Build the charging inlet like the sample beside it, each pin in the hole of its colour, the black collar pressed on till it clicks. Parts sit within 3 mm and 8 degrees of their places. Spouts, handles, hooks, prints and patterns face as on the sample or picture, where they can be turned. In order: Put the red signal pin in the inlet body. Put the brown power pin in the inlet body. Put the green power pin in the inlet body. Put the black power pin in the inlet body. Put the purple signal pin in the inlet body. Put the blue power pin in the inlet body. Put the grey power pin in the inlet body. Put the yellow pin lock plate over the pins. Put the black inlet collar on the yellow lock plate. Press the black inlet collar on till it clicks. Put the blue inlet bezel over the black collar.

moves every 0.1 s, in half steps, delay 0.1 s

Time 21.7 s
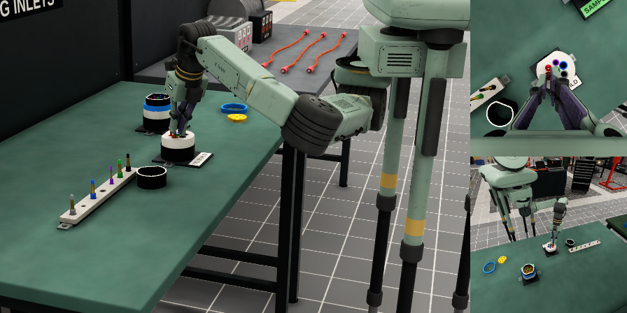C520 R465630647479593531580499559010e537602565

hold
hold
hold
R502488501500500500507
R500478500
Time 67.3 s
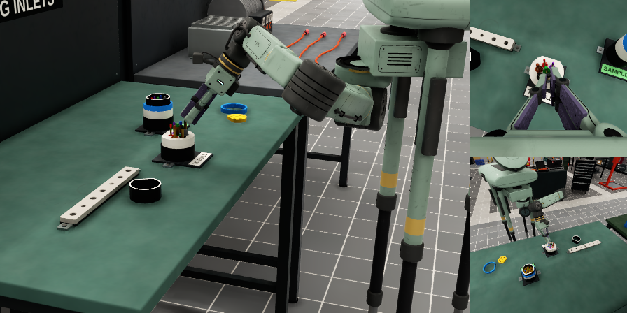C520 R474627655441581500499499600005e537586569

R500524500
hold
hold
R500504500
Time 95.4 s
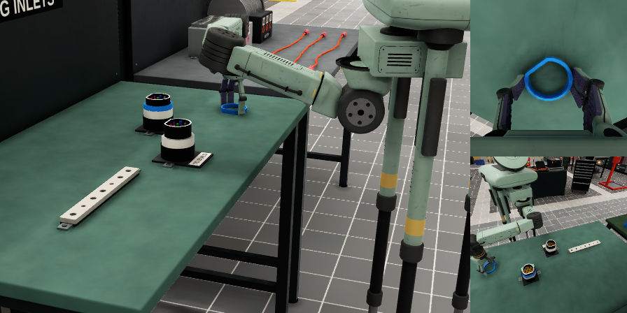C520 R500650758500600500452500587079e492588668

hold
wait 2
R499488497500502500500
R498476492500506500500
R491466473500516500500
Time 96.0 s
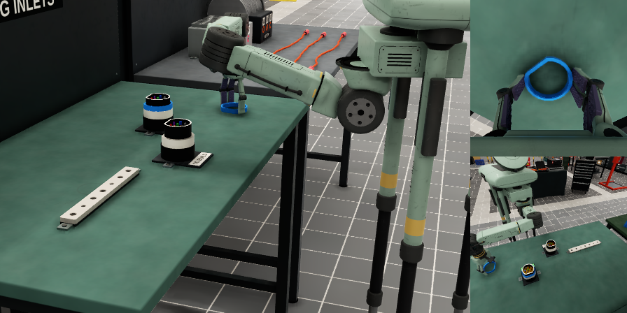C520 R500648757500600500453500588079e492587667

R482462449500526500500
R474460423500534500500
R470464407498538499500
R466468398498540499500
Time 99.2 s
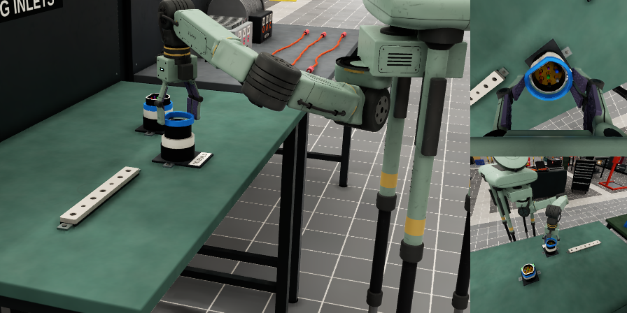C520 R466627654500600501580500560079e518586582

R500508500
R500504500
hold
R500502500500502500500
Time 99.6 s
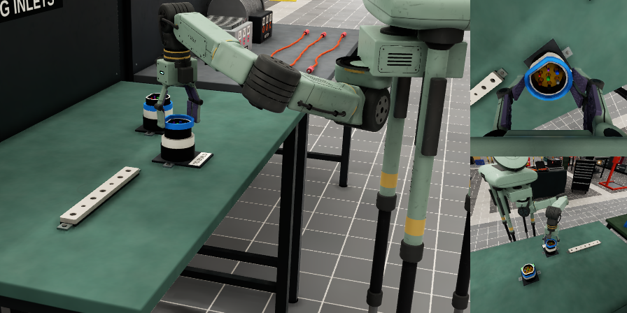C520 R466628654500600501580500560079e518586582

hold
hold
R500500500
R500500500500500500510
R500500500500500500509
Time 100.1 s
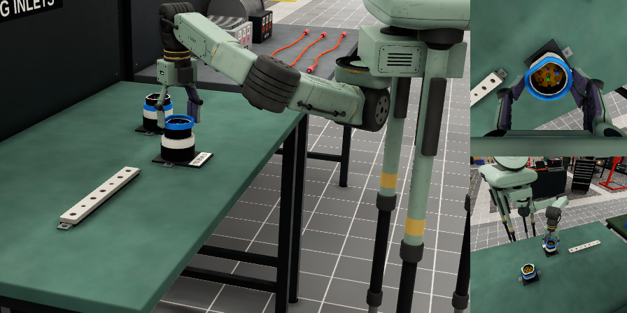C520 R466628654500600501580500559079e518587582

hold
hold
R500498500
R500490500
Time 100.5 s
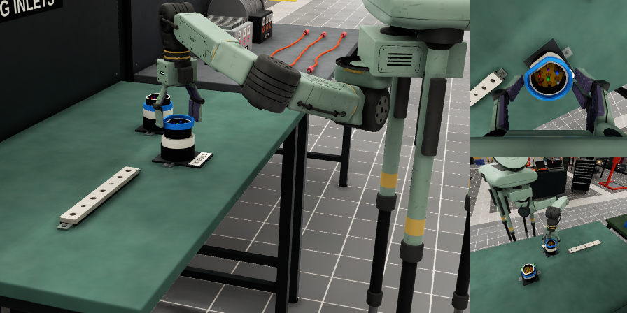C520 R466628654500600501580500559088e518587582

R500480500
R500474500
R500476500
R499484502
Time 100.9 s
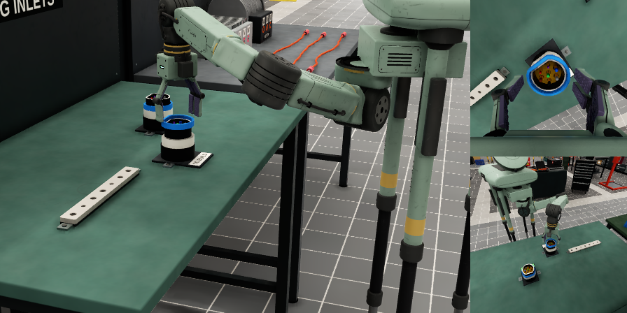C520 R466623654500600501580500559088e518584583

hold
R500500500
R501502498498500499483
hold
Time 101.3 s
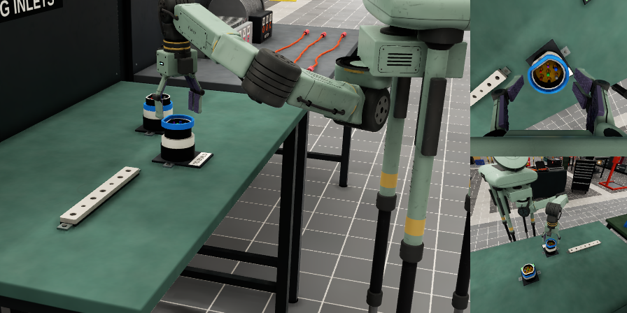C520 R466623654500600500580500559088e518584583

hold
hold
hold
hold
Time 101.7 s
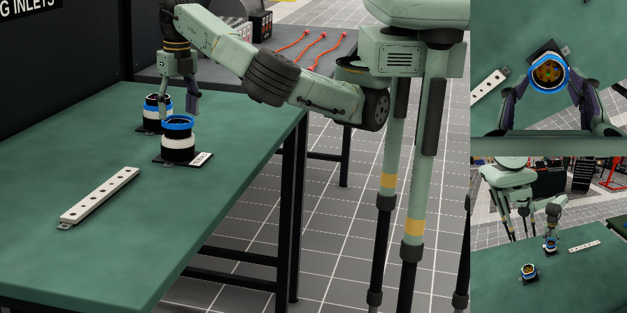C520 R466623654500600500580500559071e518584584

hold
R500506500
R500514500
R500520500
R499522502
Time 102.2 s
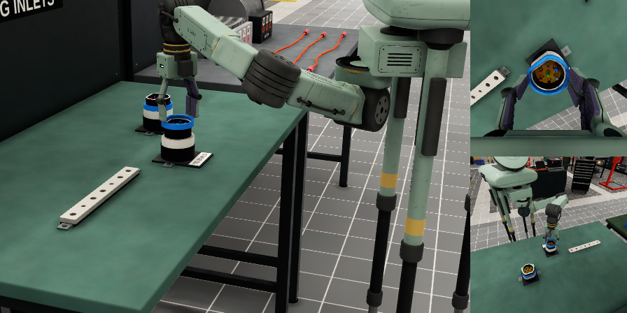C520 R466625654500600500580500559071e518585583

R499522502
R500524500
R500526500
R500526500500500500495
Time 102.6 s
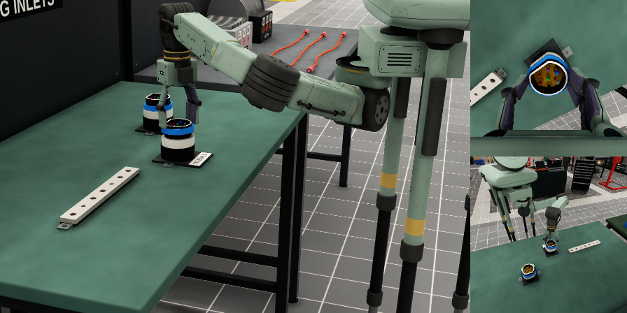C520 R466630654500600500580500559071e517587582

R500524500
R500524500
R499528502
R497534501
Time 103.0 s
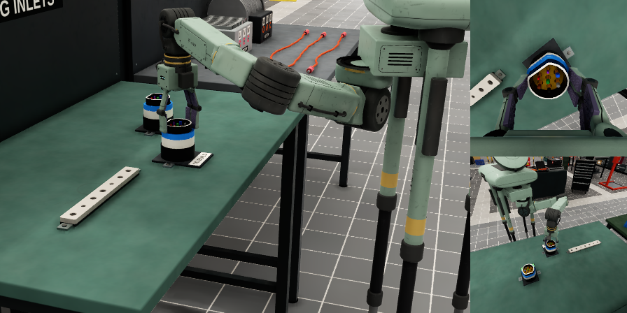C520 R466631654500600500580500560069e517588582

hold
R498534499
hold
hold
R497526501501500498510
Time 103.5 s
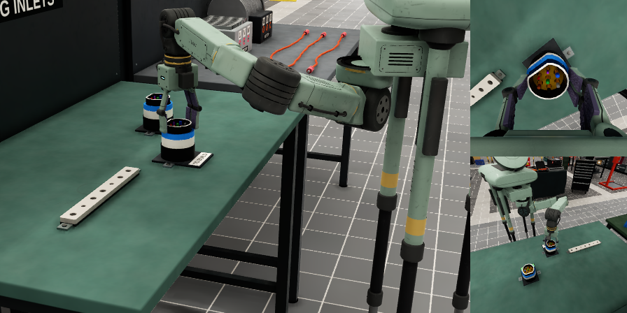C520 R466631654499600500580501559069e517588582

R497518501501500498503
R499508502
R500496500
R500494500
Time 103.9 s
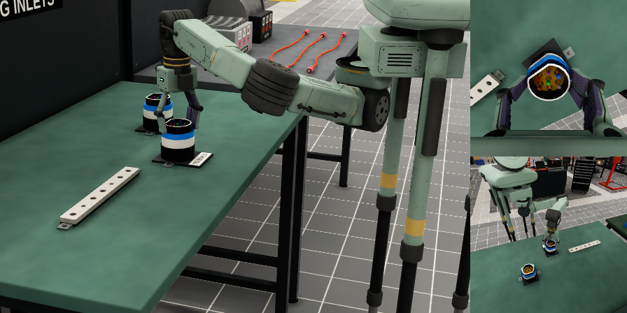C520 R466632654500600500580500560075e517588582

R499498502500500500508
R499500502
hold
hold
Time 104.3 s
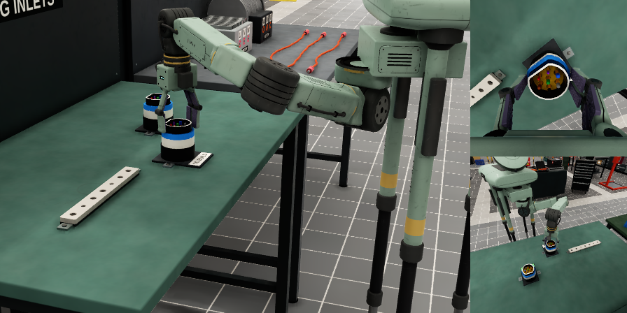C520 R466631654500600500580500560081e517588582

R500498500500500500515
R500490500
R500476500
R503454499501500503500
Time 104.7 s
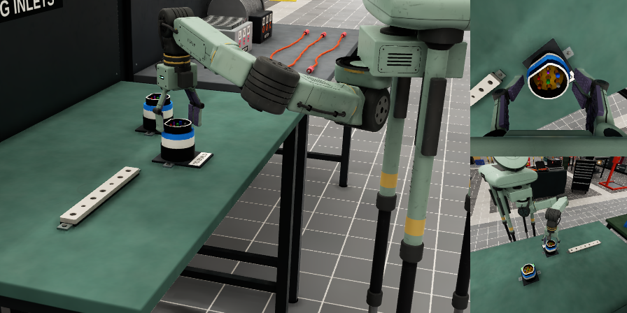C520 R466630654500600500580500560095e517586582

R510436499501500505500
R525426497502500513500
R540430496501500522500
R549446497501500526500
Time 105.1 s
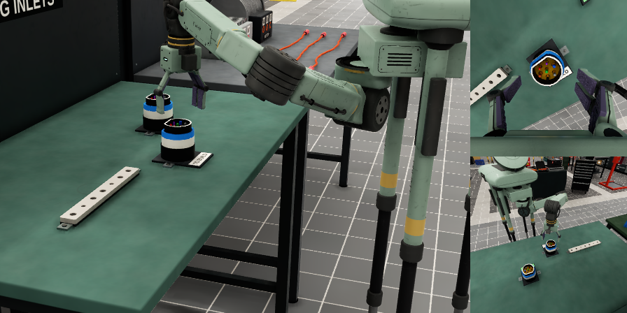C520 R469616654493600501580505560096e524580581

R549462497502500524500
R534480497501500517500
R522490499501500510500
R510498499
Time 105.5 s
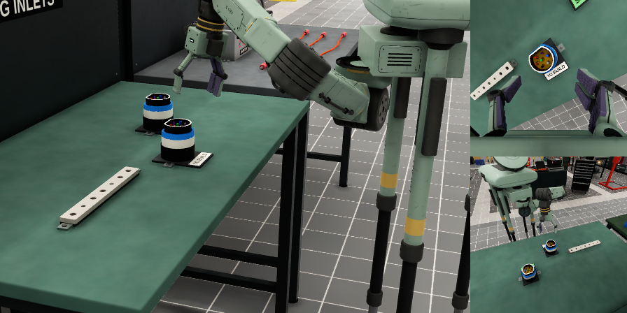C520 R478609653477597502578518560096e532578576

hold
R500502500500500500500
hold
hold
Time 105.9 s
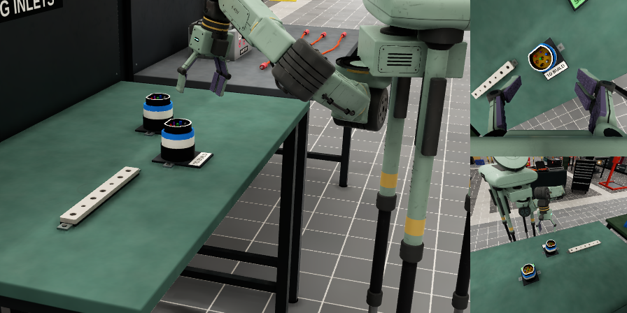C520 R479609653476597502578518560096e532578576

hold
hold
hold
hold
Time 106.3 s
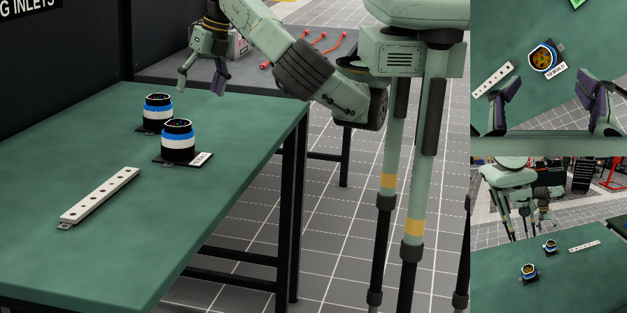C520 R479609653476597502578518560096e532578576

hold
hold
hold
hold
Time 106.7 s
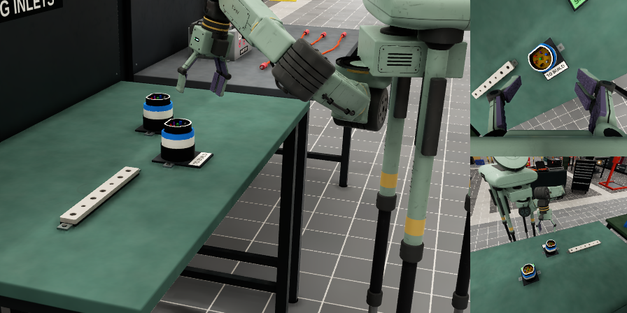C520 R479609653476597502578518560096e532578576

done
